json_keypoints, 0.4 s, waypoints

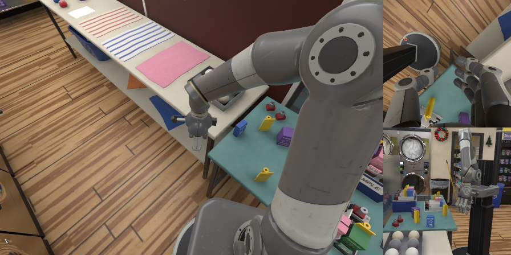R 397 256 1018, -5 -1 -100, 98 17 -5, 37, tips 0 -31 176, 30 29 178, 0 29 178, -30 29 178. Base. Head 15 56. Camera 9 176 1704, 54 15 -83, 27 -96 0
{"arm": {"points": [402.4, 257.2, 1138.0, 368.5, 251.4, 1019.5, 424.6, 261.2, 1016.7], "thumb": [0.0, -31.5, 176.3], "index": [30.3, 28.9, 178.3], "middle": [0.0, 28.9, 178.1], "ring": [-30.3, 28.9, 177.9]}, "base": [0.0, 0.0, 0.000], "head": [0.270, 0.978]}

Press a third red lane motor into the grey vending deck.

{"arm": {"points": [402.1, 257.0, 1138.1, 368.1, 251.3, 1019.6, 424.8, 261.1, 1016.8], "thumb": [0.0, -31.9, 176.2], "index": [30.3, 28.5, 178.4], "middle": [0.0, 29.0, 178.0], "ring": [-30.3, 29.0, 177.8]}, "base": [0.0, 0.0, -0.251]}
